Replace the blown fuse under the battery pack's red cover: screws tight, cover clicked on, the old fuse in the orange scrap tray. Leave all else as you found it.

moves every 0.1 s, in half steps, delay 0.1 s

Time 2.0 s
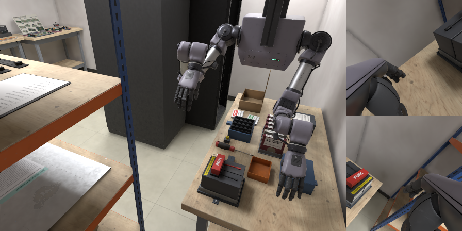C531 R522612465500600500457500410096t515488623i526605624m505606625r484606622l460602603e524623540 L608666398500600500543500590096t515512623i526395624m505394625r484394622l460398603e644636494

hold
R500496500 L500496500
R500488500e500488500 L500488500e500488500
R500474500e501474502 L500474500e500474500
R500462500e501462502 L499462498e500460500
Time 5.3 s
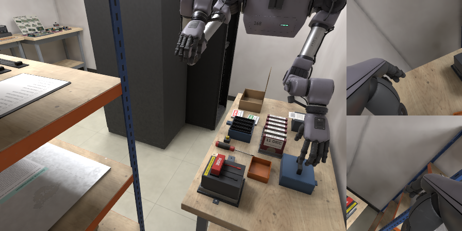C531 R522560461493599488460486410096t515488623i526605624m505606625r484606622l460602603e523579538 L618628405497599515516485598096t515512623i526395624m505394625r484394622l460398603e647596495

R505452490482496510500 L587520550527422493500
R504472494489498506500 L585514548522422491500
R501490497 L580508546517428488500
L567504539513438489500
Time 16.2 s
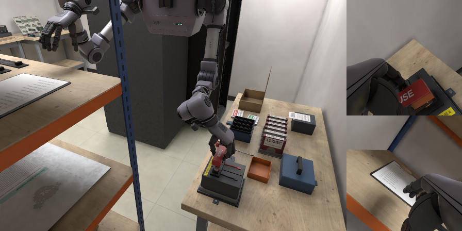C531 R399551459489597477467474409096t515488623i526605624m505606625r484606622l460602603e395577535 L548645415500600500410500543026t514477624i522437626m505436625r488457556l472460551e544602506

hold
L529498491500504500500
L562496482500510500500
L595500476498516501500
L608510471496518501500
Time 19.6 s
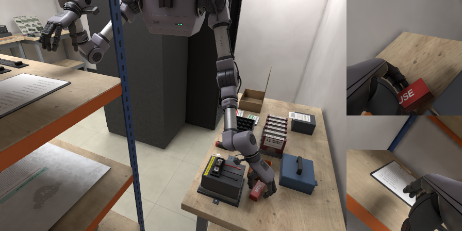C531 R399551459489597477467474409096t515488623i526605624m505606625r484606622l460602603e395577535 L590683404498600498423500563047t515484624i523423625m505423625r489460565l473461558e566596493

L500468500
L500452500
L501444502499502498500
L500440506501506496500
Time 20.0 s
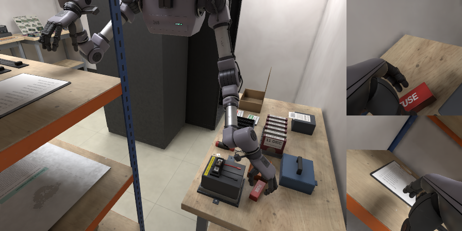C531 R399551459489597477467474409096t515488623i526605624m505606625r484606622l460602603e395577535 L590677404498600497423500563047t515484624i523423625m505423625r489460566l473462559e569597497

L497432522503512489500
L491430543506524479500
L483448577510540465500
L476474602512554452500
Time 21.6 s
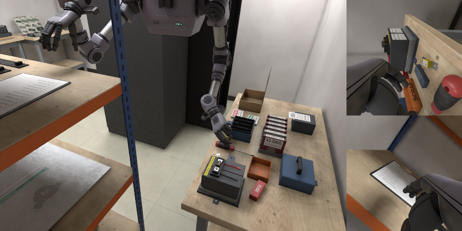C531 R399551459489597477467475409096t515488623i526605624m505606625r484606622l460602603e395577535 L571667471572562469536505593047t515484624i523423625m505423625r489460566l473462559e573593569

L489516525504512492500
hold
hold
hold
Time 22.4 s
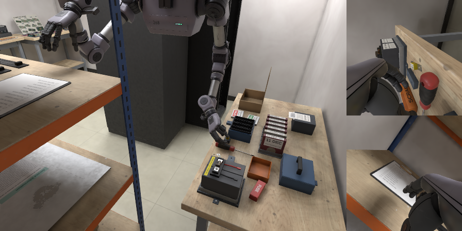C531 R399551459489597477467474409096t515488623i526605624m505606625r484606622l460602603e395577535 L569672476574557465543500590045t515483624i523423625m505423625r489460566l473462559e572592571

L500550500t500501500r500501500
L500542500r500500501l500500501
L500530500
L500516500
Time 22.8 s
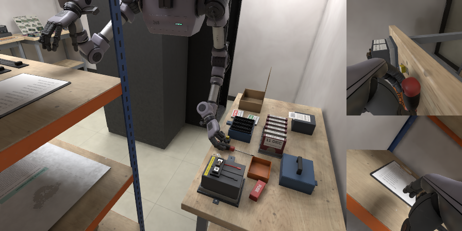C531 R399551459489597477467474409096t515488623i526605624m505606625r484606622l460602603e395577535 L568681476574557465543500590044t515482624i523424625m505424625r489460566l473462560e570595566

hold
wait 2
Lt500496500i500503500m500503500
Lt500495500i500505500m500505500
Lm500505500
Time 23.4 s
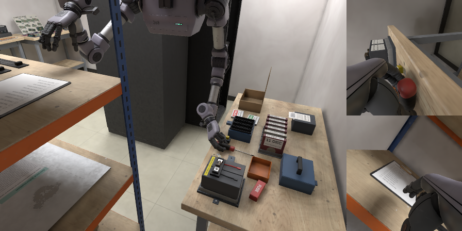C531 R399551459489597477467474409096t515488623i526605624m505606625r484606622l460602603e395577535 L568682476574557465543500590043t515482624i523425625m505424625r489460567l473462560e570596565

Lt500496500i500505500m500505500
Lt500497500i500505500m500505500
Lt500497500i500505500m500505500
Lt500496500i499505500m500505500
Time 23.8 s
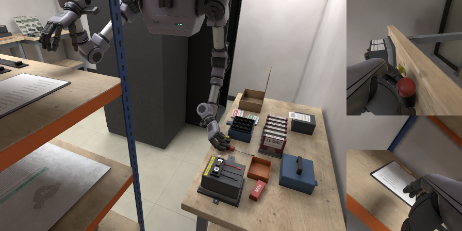C531 R399551459489597477467474409096t515488623i526605624m505606625r484606622l460602603e395577535 L568683476574557465543500590032t515477624i522431625m505431625r489460567l473462560e570596565

Lt500501500i500501500m500505500
Lt500494499i500504499m500503499r500500499l500500499
Lt502478494i499511497m500509496r500500497l500500498
Lt504464487i499517494m500514493l500500497
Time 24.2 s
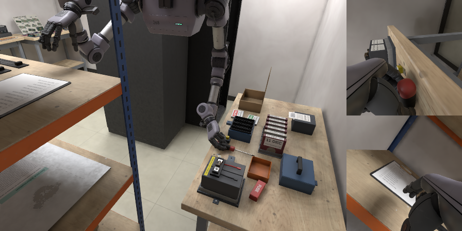C531 R399551459489597477467474409096t515488623i526605624m505606625r484606622l460602603e395577535 L568683476574557465543500590029t515478624i522433626m505435626r489460566l473462560e570596565

Lt504461484i498519493m500517492r500500497
L503484497498498501500i498521493m500518492r500500497l500500498
L510456486497496499500t504465487i498519494m500517493r500500497l500500498
L524432471497490497500t503473491i499515495m500513494r500500497l500500498
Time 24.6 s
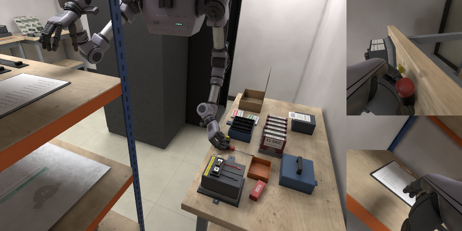C531 R399551459489597477467474409096t515488623i526605624m505606625r484606622l460602603e395577535 L569682476574557465543500590025t514474624i522434625m505435625r489460563l473462557e570596565

L539422452498482494500t504471490i499516495m500514494r500500497l500500498
L549424438498474494500t504467488i499517494m500516493l500500498
L557428429500468494500t505464485i498519493m500518492r500499497l500499498
L565436427504464494500t505462484i498520493m500519491l500499498
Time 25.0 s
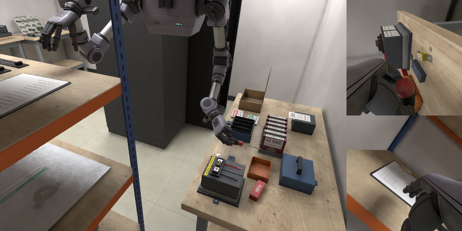C531 R399551459489597477467474409096t515488623i526605624m505606625r484606622l460602603e395577535 L576667467579555473532500595025t515475624i522434625m505435625r489460559l473462554e573595565

L570442425510460497500l500499498
L565452429515460501500r500499499
L557460435521460506500
L546468441526462510500r500499499l500499499
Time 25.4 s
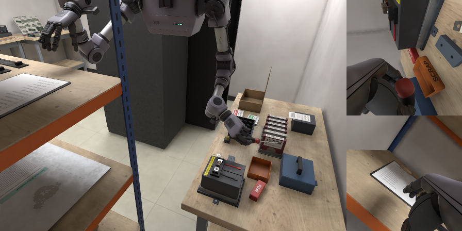C531 R399551459489597477467474409096t515488623i526605624m505606625r484606622l460602603e395577535 L590655454583555499506494600025t515474624i522434625m505435625r488459557l473461552e576599551

L533476445533466517500
L514482451537472524500
L497486453538478532500
L481486454538486538500
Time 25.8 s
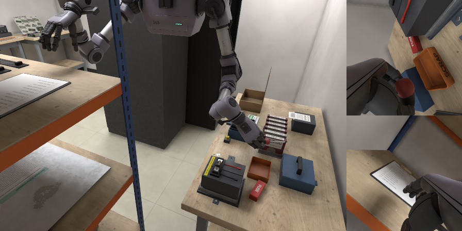C531 R399551459489597477467474409096t515488623i526605624m505606625r484606622l460602603e395577535 L597650444573561531485471594025t515474624i522434625m505435625r488458556l472460551e579601529

L466482454539494542500
L454478454536502545500
L442474451533508550500
L437468453530514553500
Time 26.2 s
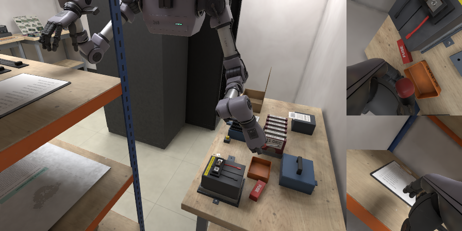C531 R399551459489597477467474409096t515488623i526605624m505606625r484606622l460602603e395577535 L590647435551568552493443582025t515474624i522434625m505435625r488458556l472460551e580597508

L428460454527520557500
L423448451522526560500
L421440450518532562500
L421434452512536563500
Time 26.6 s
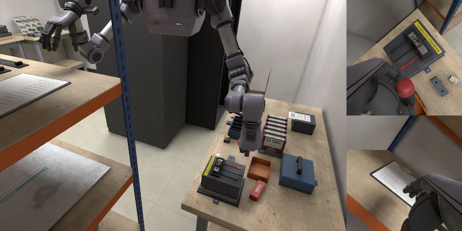C531 R399551459489597477467474409096t515488623i526605624m505606625r484606622l460602603e395577535 L575639426531573560529432567025t515474624i522434625m505435625r488458556l472460551e580591492

L425428455508540565500
L428424458502542565500
L430418459498546566500
L436422466492546566500
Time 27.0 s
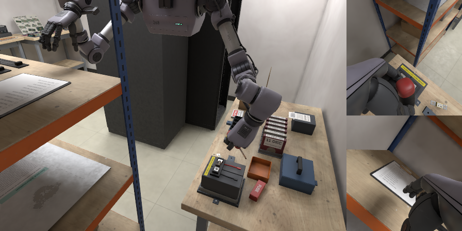C531 R399551459489597477467474409096t515488623i526605624m505606625r484606622l460602603e395577535 L558625417514580559573452548025t515474624i522434625m505435625r488458556l472460551e578583478

L444430470487548565500
L457456478486540553500
L472492486490526535500
L488516495495512518500
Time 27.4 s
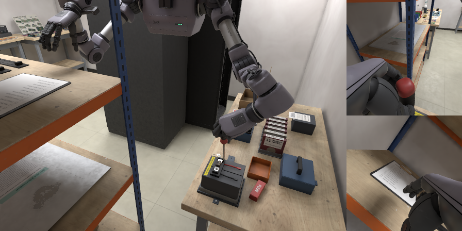C531 R399551459489597477467474409096t515488623i526605624m505606625r484606622l460602603e395577535 L546611410496586550598493521025t515474624i522434625m505435625r488458556l472460551e576575468

hold
hold
hold
hold
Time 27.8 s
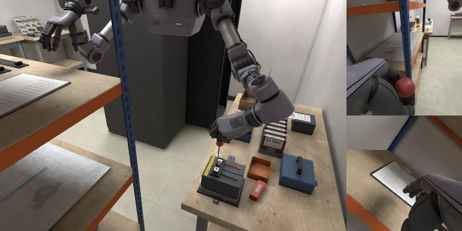C531 R399551459489597477467474409096t515488623i526605624m505606625r484606622l460602603e395577535 L544613409491587549599501515025t515474624i522434625m505435625r488458556l472460551e574574467

hold
L506508498500466500500
L511516501501432502500
L515518508503416501500
L508512506501422502500
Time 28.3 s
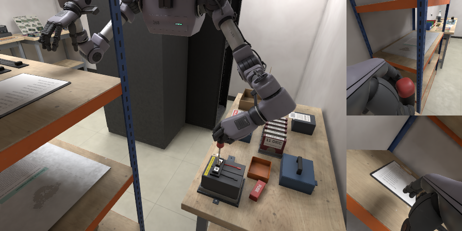C531 R399552459489597477467475409096t515488623i526605624m505606625r484606622l460602603e395577535 L545615409477587545590501544025t515474624i522434625m505435625r488458556l472460551e583577474

L501510504499448503500
L501512502
L497514499
L502516499500492500500
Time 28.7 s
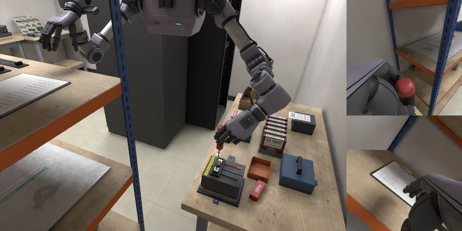C531 R399551459489597477467474409096t515488623i526605624m505606625r484606622l460602603e395577535 L545618409464586536573502568025t515474624i522434625m505435625r488458556l472460551e597578487

L505512503500458500500
L507512508501422497500
L505510515502406499500
L500510515501406502500
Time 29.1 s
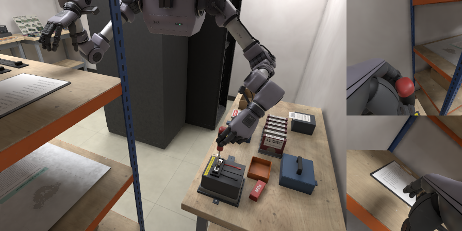C531 R399551459489597477467474409096t515488623i526605624m505606625r484606622l460602603e395577535 L546619409455587521544501590025t516474624i522434625m505435625r488458556l472460551e604578495

L499510515499410503500
L498510513498408501500
L498508513500404500500
L495508512500398500500
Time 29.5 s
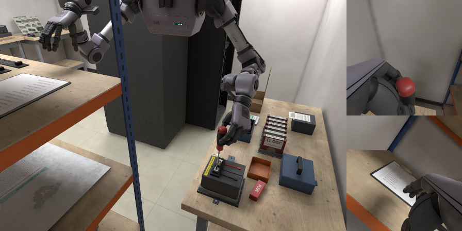C531 R399551459489597477467474409096t515488623i526605624m505606625r484606622l460602603e395577535 L546619410451586489481502598025t516474624i522434625m505435625r488458556l472460551e601587513

L495508510500388500500
L493510511502386499500
L490510509502388499500
L488510508502386499500
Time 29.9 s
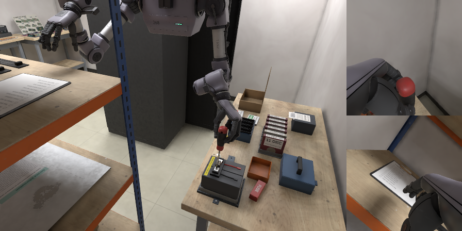C531 R399551459489597477467474409096t515488623i526605624m505606625r484606622l460602603e395577535 L546619410472586457417501556025t516474624i522434625m505435625r488458556l472460551e564604520

L485508505501386497500
L486508502502384499500
L488508502502392499500
L492508502502426499500
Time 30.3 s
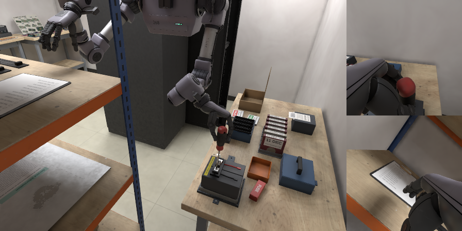C531 R399551459488597477467474409096t515488623i526605624m505606625r484606622l460602603e395577535 L545619410511586450402501480025t515474624i522434625m505435625r488458556l472460551e535602508

hold
hold
hold
hold
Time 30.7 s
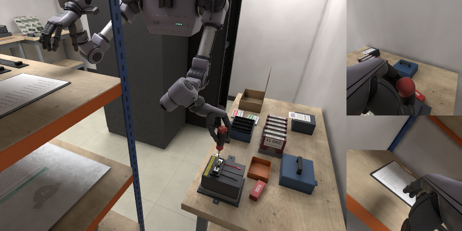C531 R399551459489597477467474409096t515488623i526605624m505606625r484606622l460602603e395577535 L545619410523586454409502458025t515474624i522434625m505435625r488458556l472460551e530597498

L503498503503530501500
L506488504502564499500
L509486503500596500500
L512486498500614500500
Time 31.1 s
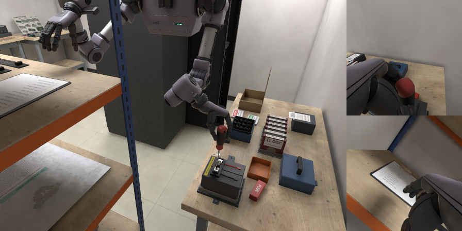C531 R399551459489597477467475409096t515488623i526605624m505606625r484606622l460602603e395577535 L545617411508586450401502486025t515474624i522434625m505435625r488458556l472460551e533600504

L514490498498624501500
L513492494498624501500
L508492493497626499500
L504492492498620501500
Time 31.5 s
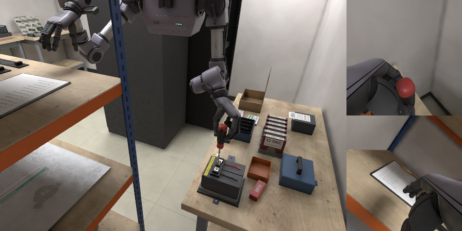C531 R399551459489597477467475409096t515488623i526605624m505606625r484606622l460602603e395577535 L546616410468587462426502567025t515474624i522434625m505435625r488458556l472460551e559605519

L502494493501612502500
L504496492503602501500
L502498493503596501500
L503496491501590502500
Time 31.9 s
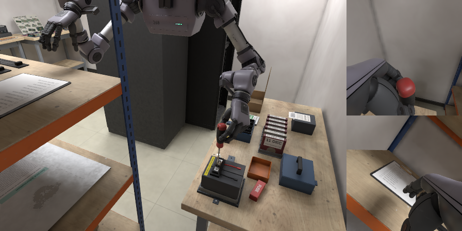C531 R399551459489597477467474409096t515488623i526605624m505606625r484606622l460602603e395577535 L545616410451587496494502600025t515474624i522434625m505435625r488458556l472460551e601587513

L503494489501588502500
L500494487500594500500
L496494489502604499500
L493494490503614501500
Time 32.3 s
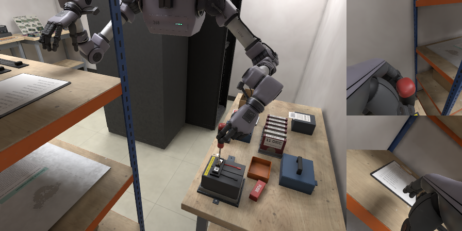C531 R399552459489597477467474409096t515488623i526605624m505606625r484606622l460602603e395577535 L546616410459587527557501582025t515474624i522434625m505435625r488458556l472460551e607576497

L489492493501618502500
L487492498501610502500
L490490501503570501500
hold
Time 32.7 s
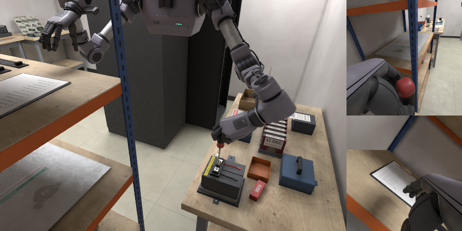C531 R399551459488597477467474409096t515488623i526605624m505606625r484606622l460602603e395577535 L545615409488587548598503520025t515474624i522434625m505435625r488458556l472460551e579576471

hold
hold
hold
hold
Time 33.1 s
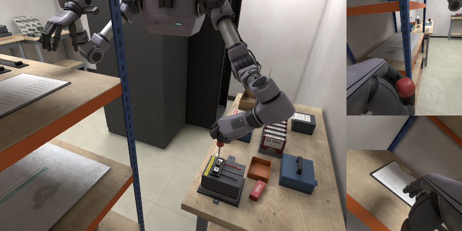C531 R399551459489597477467474409096t515488623i526605624m505606625r484606622l460602603e395577535 L545614409491587549599502516025t515474624i522434625m505435625r488458556l472460551e575574467

hold
L498508501t505462484m500518492r500499500
L499516503
L499518503
L500514500
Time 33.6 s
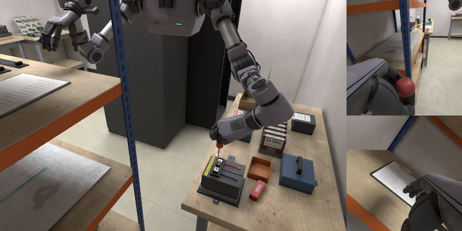C531 R399551459489597477467474409096t515488623i526605624m505606625r484606622l460602603e395577535 L545616410491586549599502516025t515474624i522434625m505435625r488457556l472460551e574574467

L500514500
L502514499500494500500
L506510498499454498500
L511508501499408498500
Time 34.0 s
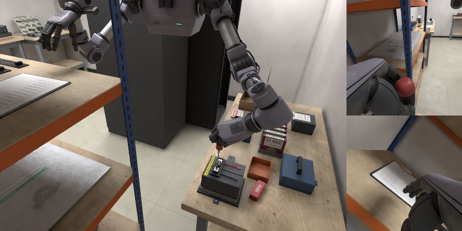C531 R399551459489597477467474409096t515488623i526605624m505606625r484606622l460602603e395577535 L544618409488587549598502520025t515474624i522434625m505435625r488457556l472460551e574575467

L514508510500384500500
L507508515501382502500
L503508516501390502500
L501508516499402503500
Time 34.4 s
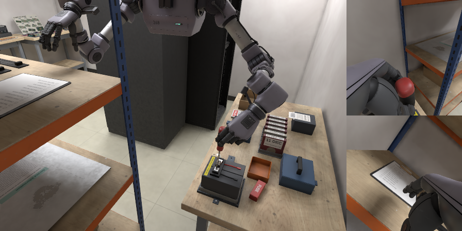C531 R399551459489597477467475409096t515488623i526605624m505606625r484606622l460602603e395577535 L546619409459587527554500584025t515474624i522434625m505435625r488457556l472460551e600578491

L498508513499408503500
L496508514499408503500
L495506512499408503500
L497506511498398501500
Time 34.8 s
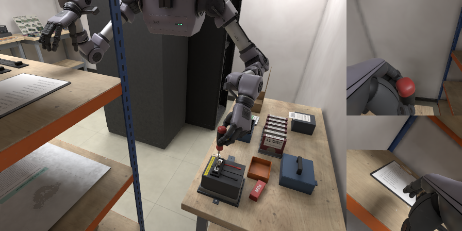C531 R399551459489597477467474409096t515488623i526605624m505606625r484606622l460602603e395577535 L545618410450587494491501600025t515474624i522434625m505435625r488457556l472460551e603585510

L497506509500390500500
L492506509500384500500
L492506509500382500500
L490506507502378499500
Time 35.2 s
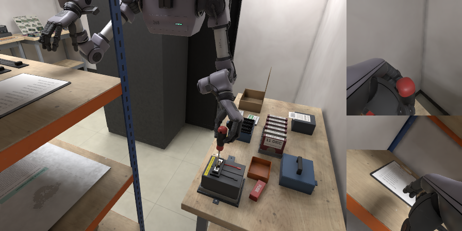C531 R399551459489597477467474409096t515488623i526605624m505606625r484606622l460602603e395577535 L546618410468586460424501565025t515474624i522434625m505435625r488457556l472460551e570603520

L487506506501380497500
L486508502501380497500
L488506502500382500500
L494500502502434499500
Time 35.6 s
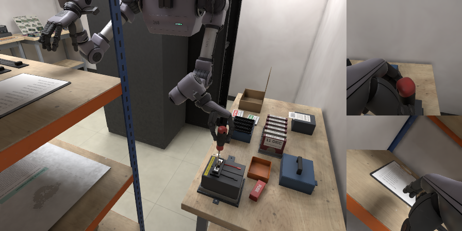C531 R399551459488597477467474409096t515488623i526605624m505606625r484606622l460602603e395577535 L545618410508586450401501486025t515474624i522434625m505435625r488457556l472460551e537602509

L499490503502512499500
L508486504502574499500
L511486501500608500500
L512490498500622500500
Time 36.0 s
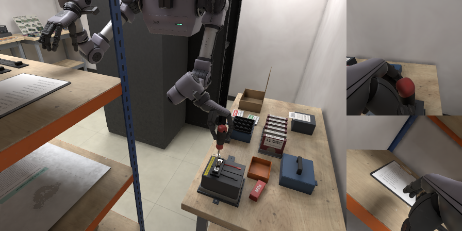C531 R399551459489597477467474409096t515488623i526605624m505606625r484606622l460602603e395577535 L545617410501587450400502500025t515474624i522434625m505435625r488457556l472460551e535601507

L511492496498626501500
L508492493498626501500
L506492492498622501500
L502492493498614501500
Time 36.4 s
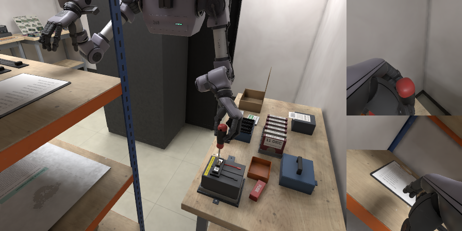C531 R399551459489597477467475409096t515488623i526605624m505606625r484606622l460602603e395577535 L545616410463587467437502577025t515474624i522434625m505435625r488457556l472460551e567603519

L503494495501606502500
L500496494503596501500
L501496491503592501500
L503494489501590502500
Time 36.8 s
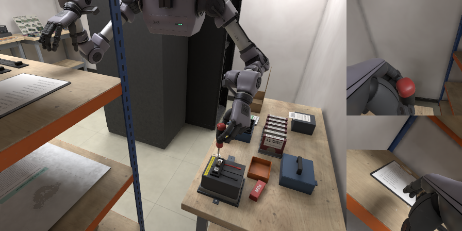C531 R399551459489597477467474409096t515488623i526605624m505606625r484606622l460602603e395577535 L545616410451587501505501600025t515474624i522434625m505435625r488457556l472460551e604584510

L503496491501592502500
L499494490501598502500
L493492492503608501500
L489492493503618501500
